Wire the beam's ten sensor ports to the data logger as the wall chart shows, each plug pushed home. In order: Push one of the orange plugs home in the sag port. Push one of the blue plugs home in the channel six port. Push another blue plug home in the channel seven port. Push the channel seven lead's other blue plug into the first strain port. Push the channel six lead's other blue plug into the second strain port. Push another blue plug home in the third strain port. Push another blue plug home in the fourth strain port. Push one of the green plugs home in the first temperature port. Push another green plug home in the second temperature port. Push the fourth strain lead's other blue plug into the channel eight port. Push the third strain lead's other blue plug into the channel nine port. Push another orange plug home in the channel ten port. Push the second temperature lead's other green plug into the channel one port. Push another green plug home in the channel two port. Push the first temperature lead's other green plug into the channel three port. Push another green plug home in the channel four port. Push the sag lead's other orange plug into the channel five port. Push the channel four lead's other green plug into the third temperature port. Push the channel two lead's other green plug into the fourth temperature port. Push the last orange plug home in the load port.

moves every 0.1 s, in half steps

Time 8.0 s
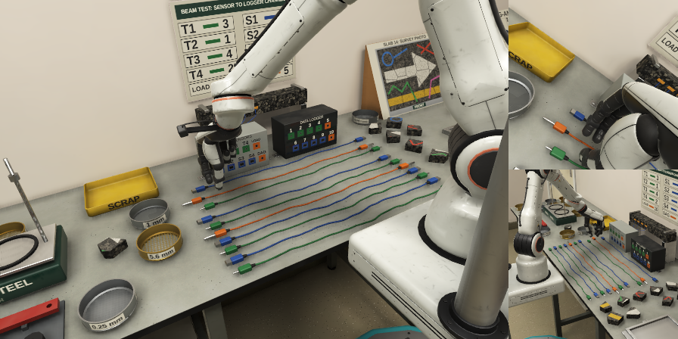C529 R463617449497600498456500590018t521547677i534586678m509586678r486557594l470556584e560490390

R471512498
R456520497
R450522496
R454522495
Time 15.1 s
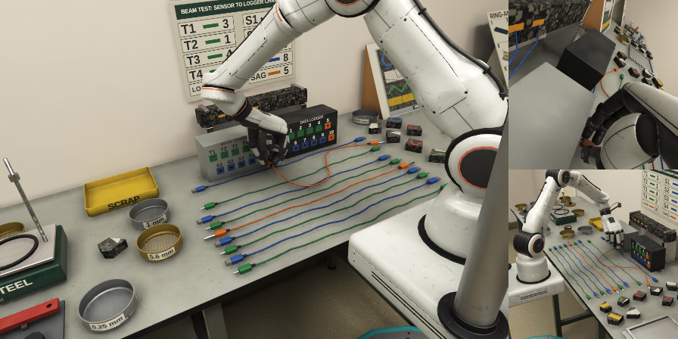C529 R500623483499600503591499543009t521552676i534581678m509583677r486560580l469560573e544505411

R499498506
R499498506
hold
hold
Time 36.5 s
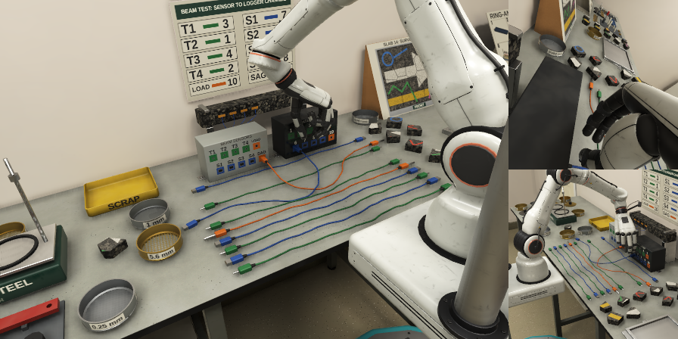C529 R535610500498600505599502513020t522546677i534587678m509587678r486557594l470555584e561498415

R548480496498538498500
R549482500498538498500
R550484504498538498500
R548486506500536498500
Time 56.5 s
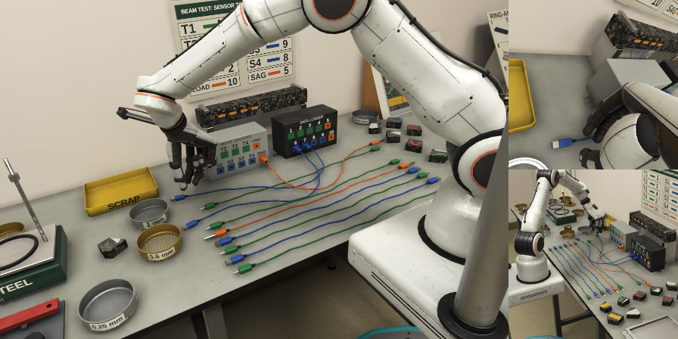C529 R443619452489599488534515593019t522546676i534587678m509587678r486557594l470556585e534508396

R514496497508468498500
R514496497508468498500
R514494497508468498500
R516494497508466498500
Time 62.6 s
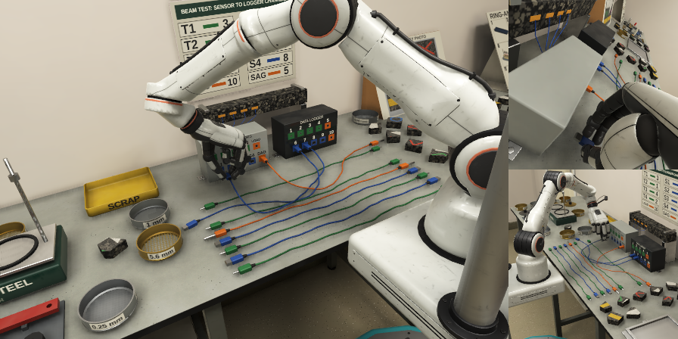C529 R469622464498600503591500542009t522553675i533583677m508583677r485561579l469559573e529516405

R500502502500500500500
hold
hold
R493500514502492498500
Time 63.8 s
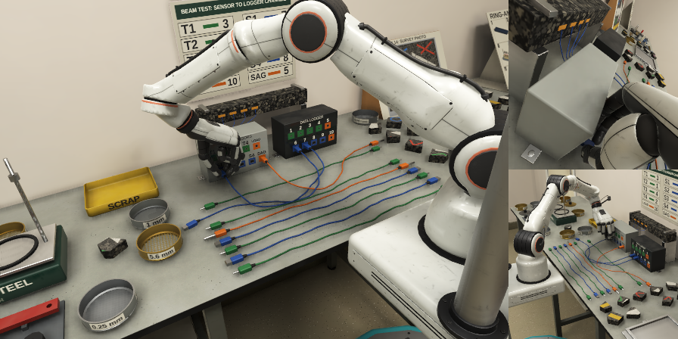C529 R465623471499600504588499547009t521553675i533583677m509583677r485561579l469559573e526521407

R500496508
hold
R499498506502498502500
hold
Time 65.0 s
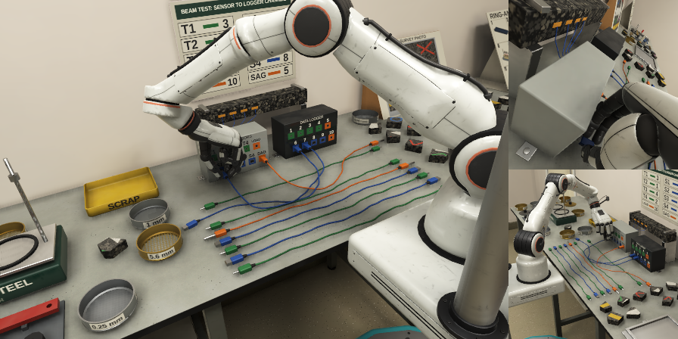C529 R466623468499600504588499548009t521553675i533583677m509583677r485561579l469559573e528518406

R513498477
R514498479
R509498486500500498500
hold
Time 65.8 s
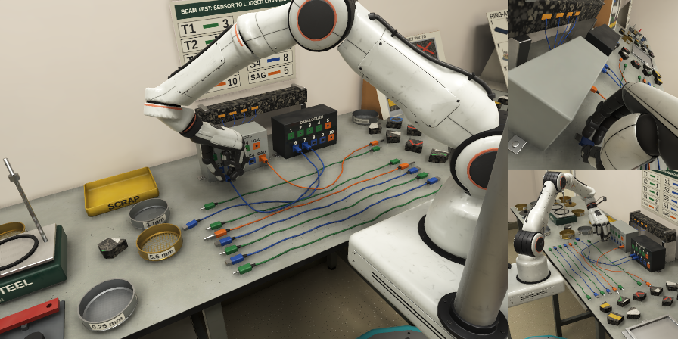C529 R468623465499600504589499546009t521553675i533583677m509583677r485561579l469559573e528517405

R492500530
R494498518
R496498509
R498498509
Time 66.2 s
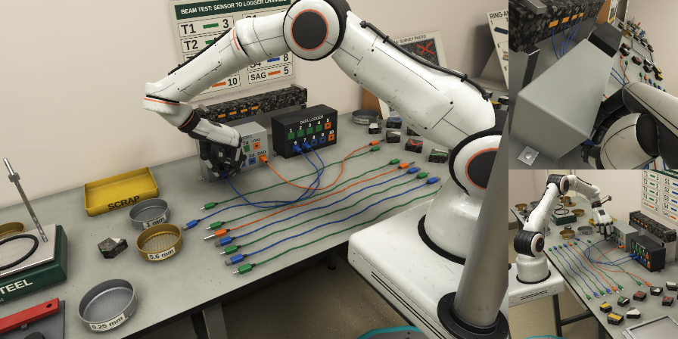C529 R466623470497600503591501542009t521553675i533583677m509583677r485561579l469559573e527520408

R500498508
R499498506
R499498504
R499498504
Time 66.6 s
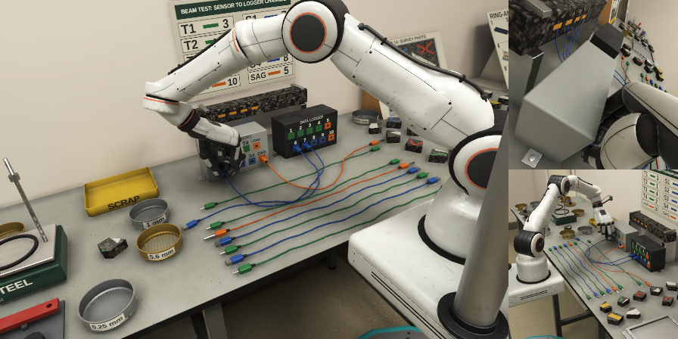C529 R465623471497600503591501542009t521553675i533583677m509583677r485561579l469559573e526522408

hold
hold
R500496502t504523491
hold
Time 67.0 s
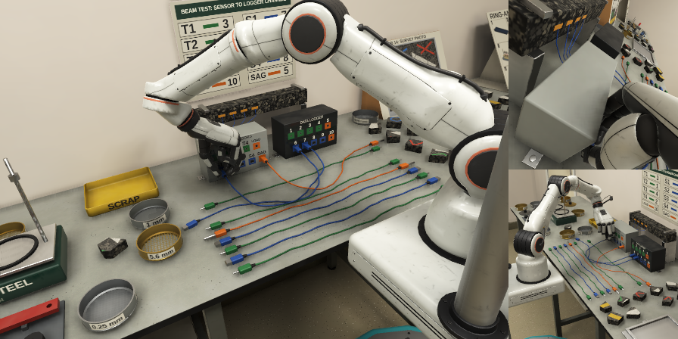C529 R465623471497600503591501542009t521553675i533583677m509583677r485561579l469559573e526522409

hold
R499498504500506502500
R497498505500510502500
R497498507502508500500
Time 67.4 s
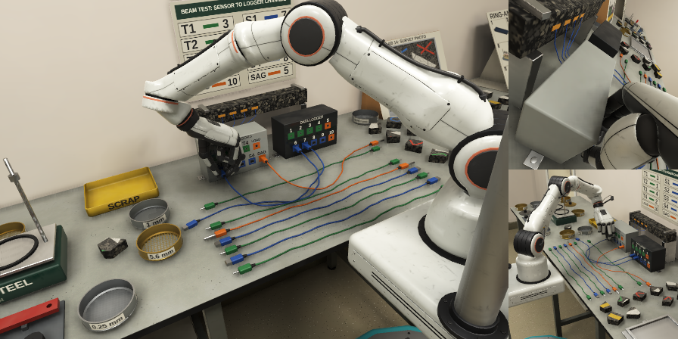C529 R464623472497600503592502539009t522553675i533583677m509583677r485561579l469559573e526523409

R499498506502506500500
R499498506500504500500
hold
hold
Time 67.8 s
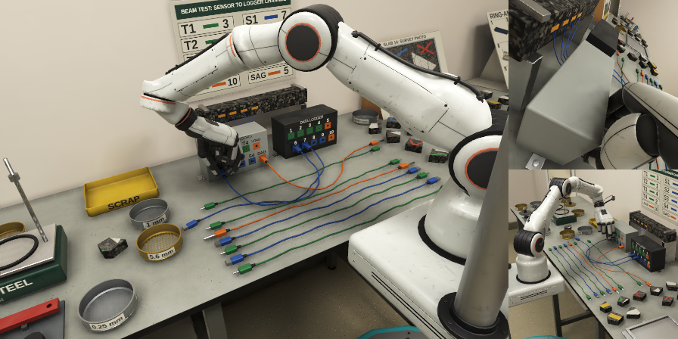C529 R464623472498600503593501536009t521553675i533583677m509583677r485561579l469559573e525525410

hold
Rt502512496i499495498m499493497
Rt499500500i500499500m500499500
R504500499t501500500i501500500m501500500
R506502491502500500500t501501500i500499500m501500500
R508504488
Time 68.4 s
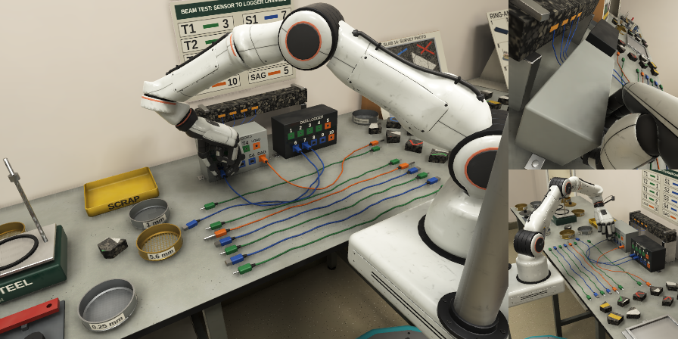C529 R465624472498600504593501536012t522551676i534584677m510584677r485561579l469559573e525525410

R506502491m499499499
Rt499503499
Rm500499500
Rt499503499
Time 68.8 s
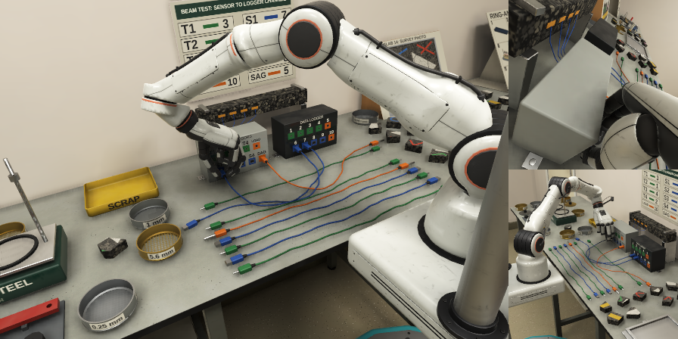C529 R465624471498600504593501536011t522551676i534584678m509583677r485561579l469559573e525524409

Rt499503499
Rt499497501i500501500m500497501r500496514l501496512
hold
Rt500502500i500499500m499500500
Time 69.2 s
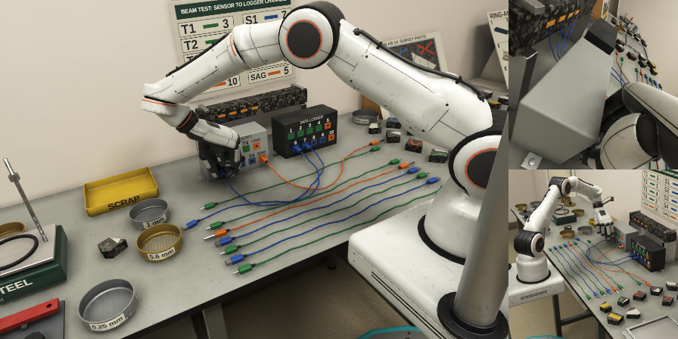C529 R465624471498600504593501536013t521549676i534585678m509581678r485557592l470555584e525524409

Rt501514496i499493498m499496497r500501499l501501499
Rt502517495i499491498m499494497r500500496l501501496
Rt502515495i498491497m500494497r500500496
R500496500t502518494i498490497m500493497r500500496l501501496
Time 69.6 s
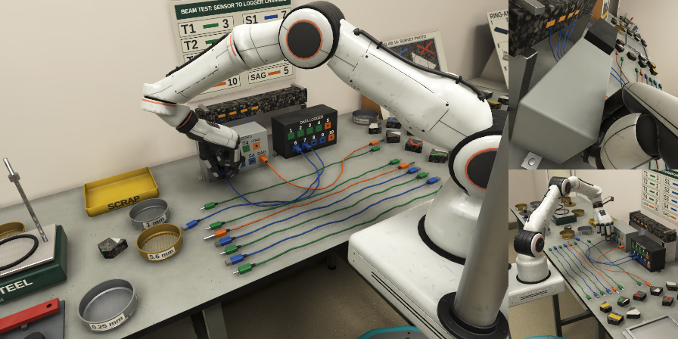C529 R465624471498600504593501536008t521553676i533583678m509581677r486557589l470556580e525524409

R495494503m500493497r500501496
R491492506r500501496l501501497
R490494512t503520493i498488496m499491496r500501496l500501497
R491494516t503523491i498486495m499489495r500501496l500501497
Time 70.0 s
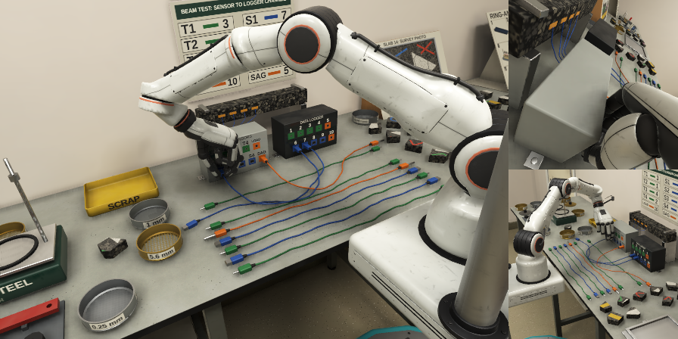C529 R464624471499600503594500535007t521554675i533584678m508580676r486558583l470558576e524526410

R490496521t503526490i498484494m499488495r500501496l500501497
R490496521m500488495r500501497l500501497
Rr500502498l500501498
hold
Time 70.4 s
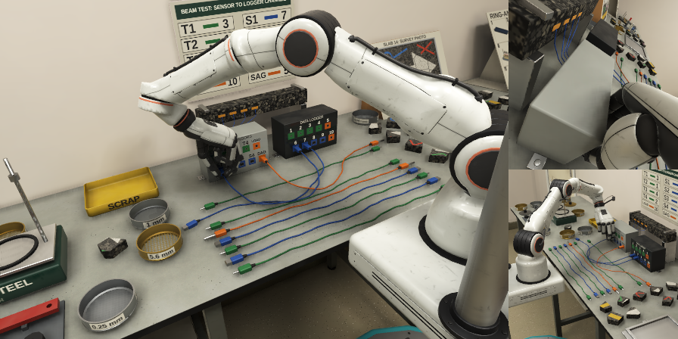C529 R464624472499600503594500535007t520555675i534584678m508581677r486560580l469559572e523528411

hold
R498496509t504522491i497485495m500489495l500500501
R501498504t503510496i498492497m500495497r499499502l502497503
R502498502t501497500i499500499m500503500r500497509l501498506
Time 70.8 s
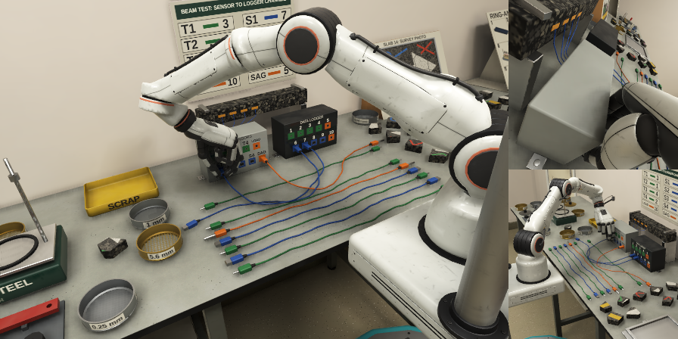C529 R464624472498600504594500535008t520554675i533584678m509581677r486559582l470557575e524526410

Rt501492501i500502500m500506501r500497512l501498507
R502496502t501492502i500502500m500506502l500499505
Rt501493501r500501504
R504490499t501495501r500500502l500500502
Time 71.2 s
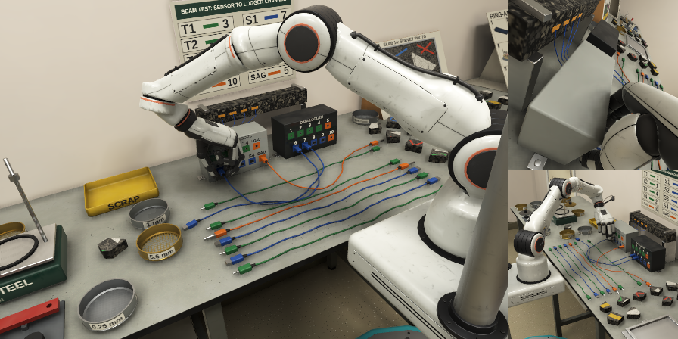C529 R464624473498600504593501536021t521545677i533587678m509588678r486557592l469556581e524526410

R505482497500498500500m500499500l500500502
R506468491500494500500t500501500l500500503
R507456484500490500500l501500502
R505462474500480500500t499503500
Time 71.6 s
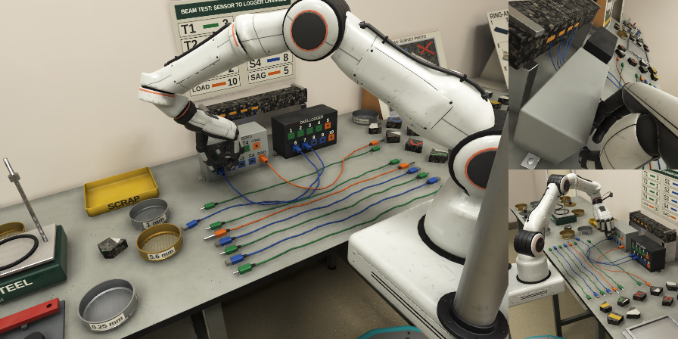C529 R465617470497600504591501541021t522545677i533587678m509587678r486557594l470556584e527520408

R502478471500470498500
R500490469500466498500t500501500
R500494471500464500500
R500498471500464500500
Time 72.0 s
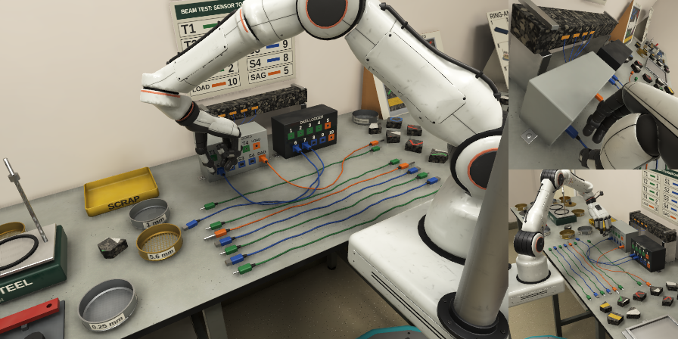C529 R464615464497600503577500564019t521546677i533587678m509586678r486557594l470556584e532511401

R500498471500464500500
R498498472500464500500
R500498471500464500500
R500498471500464500500
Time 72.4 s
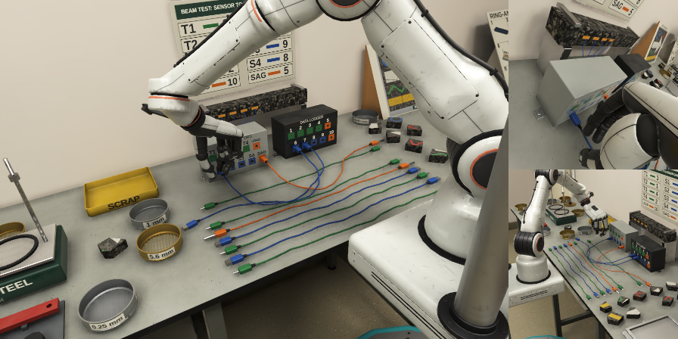C529 R463615457497600502556500583019t521546677i533587678m509586678r486557594l470556584e538504396

R500496471500464502500
R498496472500466502500
R498498472500466500500
R500498473500464500500
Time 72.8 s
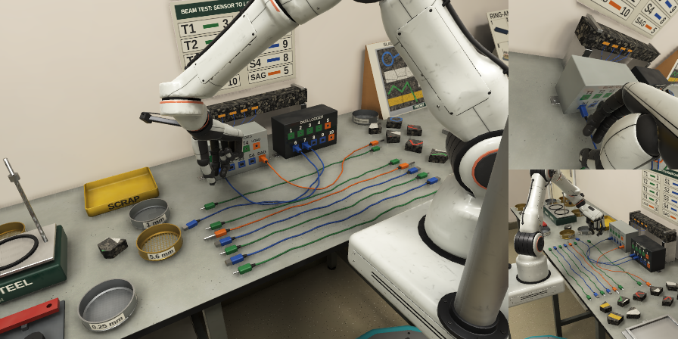C529 R463615451497600501531500595019t521546677i533587678m509586678r486557594l470556584e544498392

R500498473500464500500
R498498472500464502500
R498498472500464502500
R500498473500464500500
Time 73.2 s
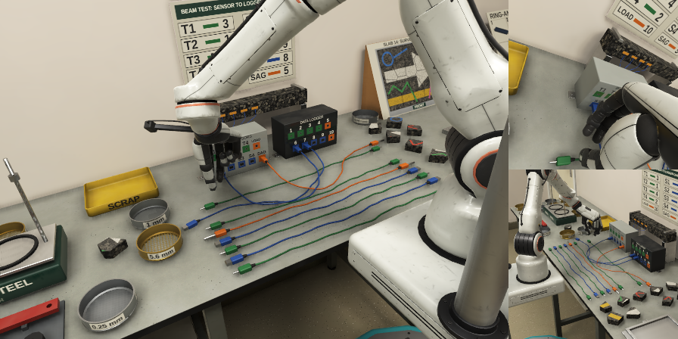C529 R462615445496600500504500600019t521546677i533587678m509586678r486557594l470556584e550494388

R500500473500466500500
R498502472500466502500
R498502472498464502500
R499502474498464500500
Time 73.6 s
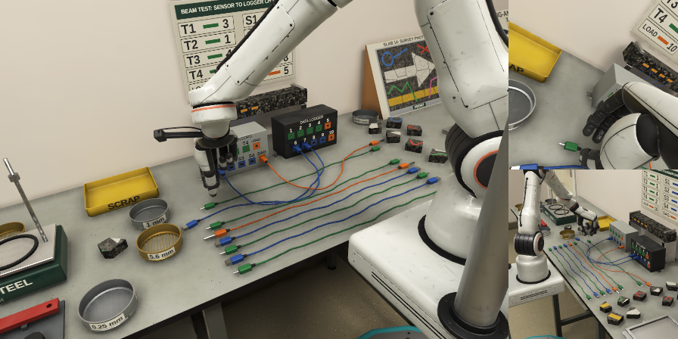C529 R461616439496600499477500597019t521546677i533587678m509586678r486557594l470556584e556491386

R499500474500464500500
R499500474500464500500
R499502474498466502500
R499502476498466502500
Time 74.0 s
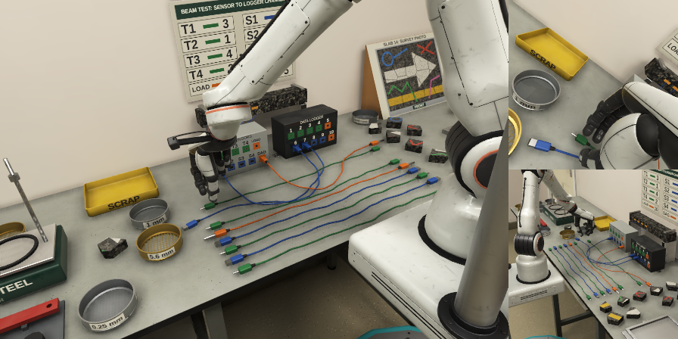C529 R460617433497600499451500587019t521546677i533587678m509586678r486557594l470556584e561489385

R499502478498468500500
R500502482498476500500
R499500488500484502500
R501498494500492502500
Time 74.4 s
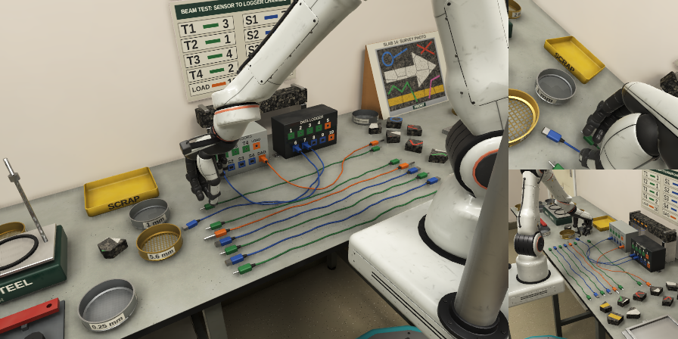C529 R460618429497600499437499578019t521546677i533587678m509586678r486557594l470556584e563488385

hold
R502498500498500500500
hold
hold
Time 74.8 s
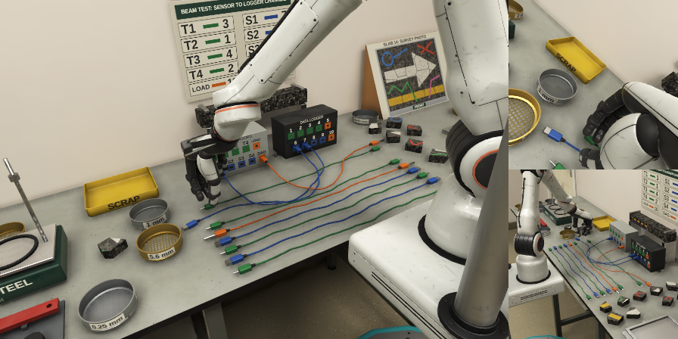C529 R460618429497600498437500578019t521546677i533587678m509586678r486557594l470556584e564488385

R488508490500498500500
R471520480
R459528470500498500500
R456528468500498500500
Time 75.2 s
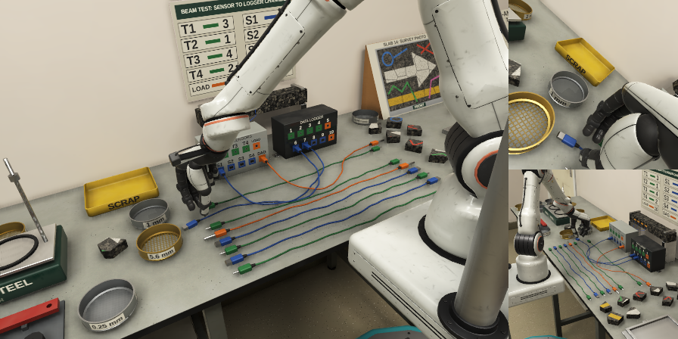C529 R453623424498600498436500577019t521546677i533587678m509586678r486557594l470556584e558490385

R468528476
R483526487500498502500
R495524495
R500524498
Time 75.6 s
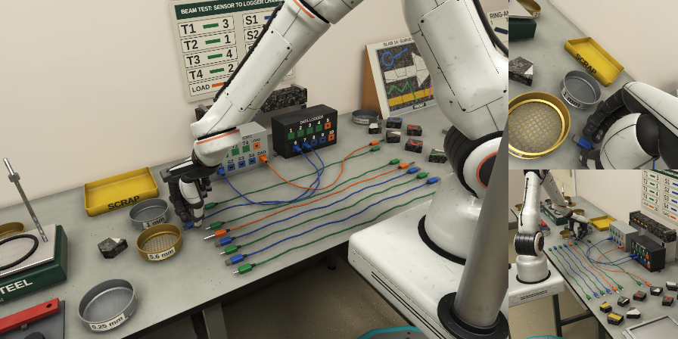C529 R449629422498600498435500576019t521546677i533587678m509586678r486557594l470556584e551493385

R502516500
hold
hold
Rt500503500i500498500m500497500
Rt500506500i500495500m500495500
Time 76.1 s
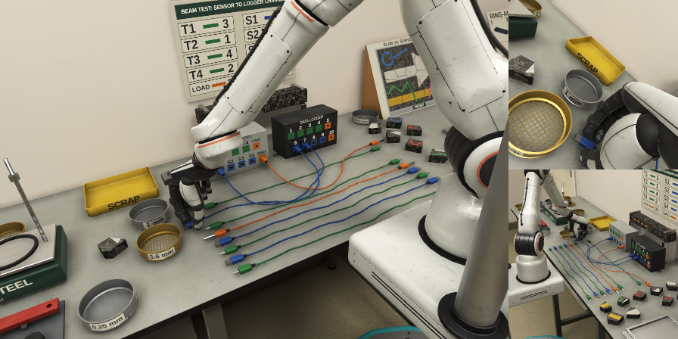C529 R449629421497600498435500576018t521546677i533586678m509586678r486557594l470556584e550494385

Rm500495500
Rt500507499i500495500m500495500
Rt501503499i500497500m500499500
Rt502514496i499495498m500496498r500500498l500500499
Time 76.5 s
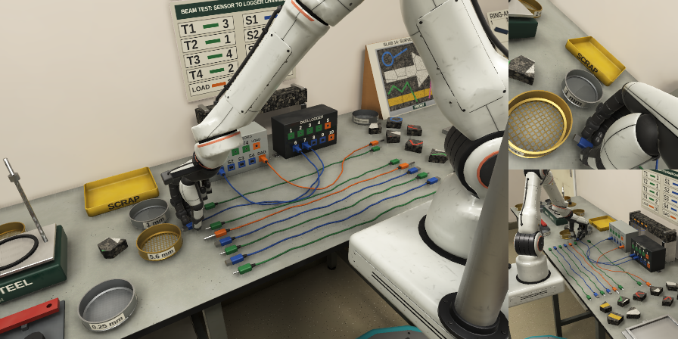C529 R449629421497600497435500576012t521548678i534582679m509581678r486557594l470556584e550494385

Rt503525491i498491496m500491495r500500496l500500496
R502504502t504533487i498487494m499487493r500500496
Rt503531488i498487495r500500496l501501496
R502498502r500500496l501501497
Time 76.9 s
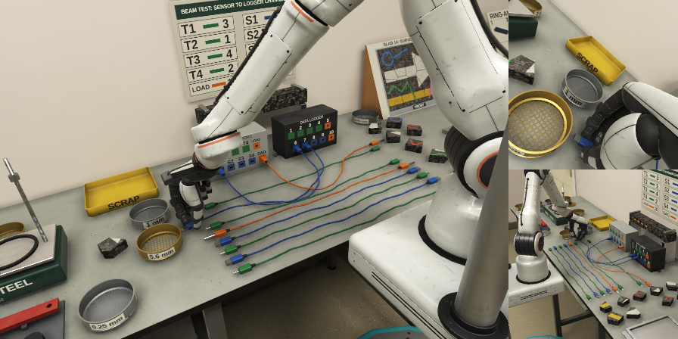C529 R449630421497600497435500576009t521551676i534581677m508581677r486557589l470556580e550494385

R502490502r500501496l501501497
R503478503502502500500r500501496l500501497
R505466505500506500500t503523492i498490496m500489495r500501496l500501497
R511462512500518500500t503521493i498491497m500490496r499501496l500501497
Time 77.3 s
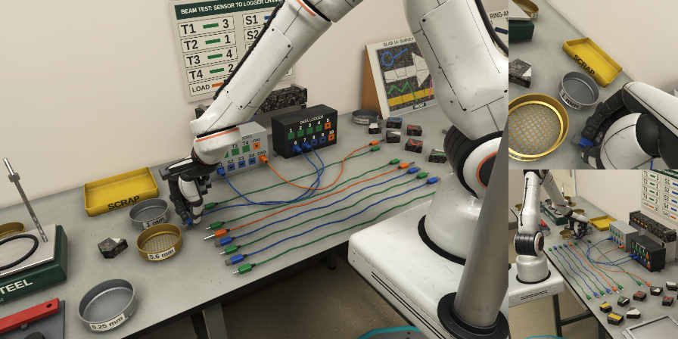C529 R449626422497600498436500577009t521551676i534581677m509581678r486558584l470558575e552492385

R519464523500530500500t503522493r499501497l500501497
R522472526500534500500m499489495r499502498
R522480528500536500500t503525491i497489496m499487494r500502498
R522482528500538500500t504528490i497487495m499486493r500502499
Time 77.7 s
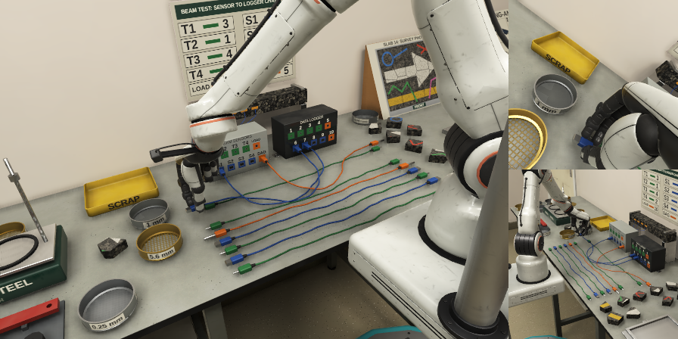C529 R453620428496600498457500590009t521551676i534581678m509581678r486559580l469559573e554491384

R522484528502538498500t504529489i497486495m499485493r500502499
R522486528502538498500
R522488528502538500500
R522490528500538498500
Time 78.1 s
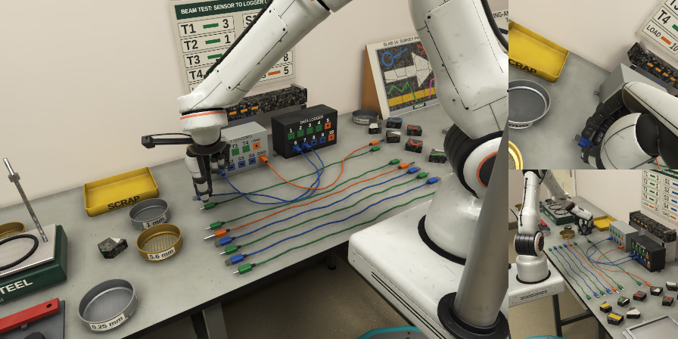C529 R458617434495600499485500599008t521551676i533581678m509581678r486561580l469559572e553492385

R522492528500538498500
R523494530502538498500
R523494530502536500500
R523496530500536500500
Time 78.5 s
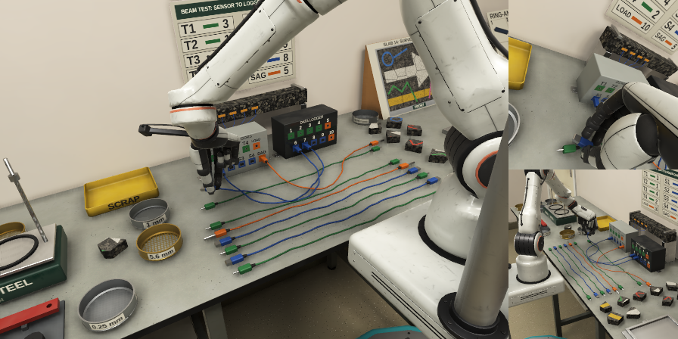C529 R462615440496600501513500599008t521551676i533581678m509581678r486561580l469559572e550494386

R525498530500536498500
R523500530500536498500
R523500530500538500500
R523500530502536500500
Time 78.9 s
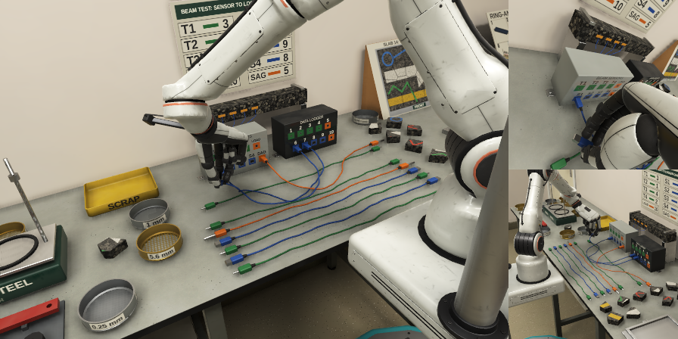C529 R467615447496600501541501591008t521551676i533581678m509581678r486561580l469559572e546497390

R525500531502536498500
R523500530500536498500
R523500530500538500500
R525502530500538500500
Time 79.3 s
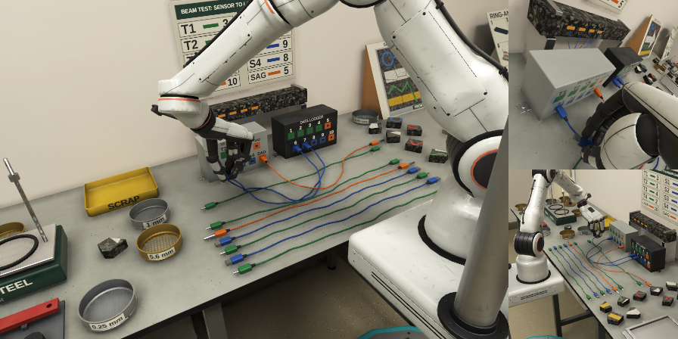C529 R471615454497600502565500576008t521551676i533581678m509581678r486561580l469559572e542501394

R523502530500536500500
R523502532500536498500
R523504532500536498500
R519512533500534500500
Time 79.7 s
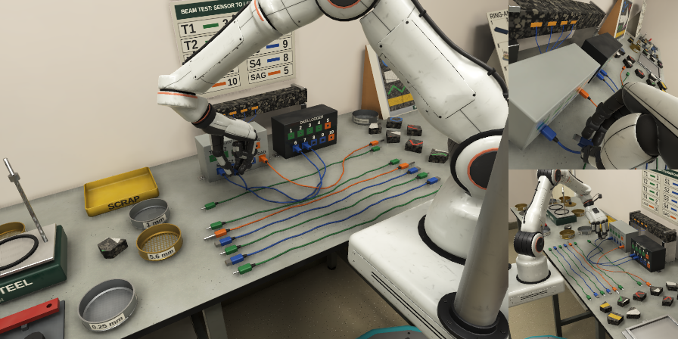C529 R476616461498600503583500555008t521551676i533581678m509581678r486561580l469559572e538505400

R515520532500528500500
R506528527500518500500
R501530522502508500500
R498518511502502500500
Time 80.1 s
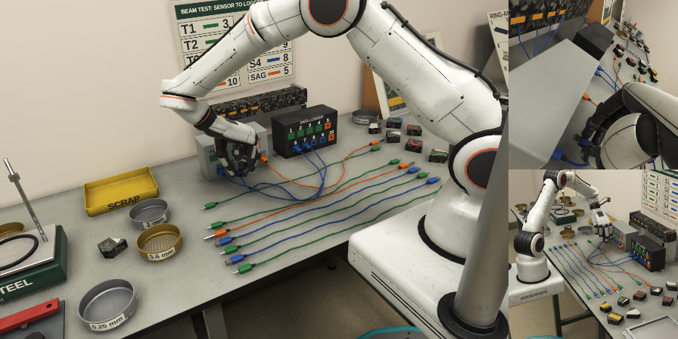C529 R477622468499600503591500542008t521551676i533581678m509581678r486561580l469559572e533512406

hold
Rt503526490i498488495m499487493
R504498499t503520494i498491497m500489495r499501499l500501499
R502498502
